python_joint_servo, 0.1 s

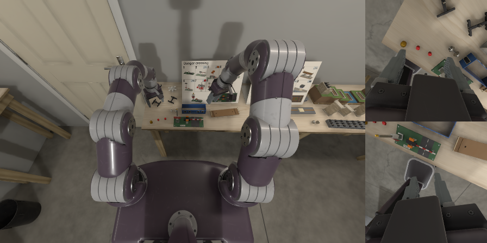R joints 3 30 14 94 20 45 -48, 480 -155 264, 0 24 -97, 51 -84 -21, 33. L joints -2 52 23 60 1 46 30, 557 172 144, -2 -1 -100, 48 -88 0, 79. Torso joints 853. Base. Head 0 60. Camera 2 2 862, 50 0 -87, 0 -100 0
right.servo_j([0.051, 0.522, 0.241, 1.634, 0.349, 0.788, -0.838])
right.gripper.move(0.033)
left.servo_j([-0.031, 0.907, 0.397, 1.050, 0.010, 0.807, 0.523])
left.gripper.move(0.079)
torso.move(0.853)
base.move(0.000, 0.000, 0.000)
head.move(0.001, 1.051)

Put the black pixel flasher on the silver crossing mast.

right.servo_j([0.052, 0.525, 0.240, 1.631, 0.349, 0.791, -0.838])
left.servo_j([-0.032, 0.910, 0.395, 1.047, 0.010, 0.810, 0.525])
base.move(0.039, -0.008, 0.000)
head.move(0.003, 1.048)
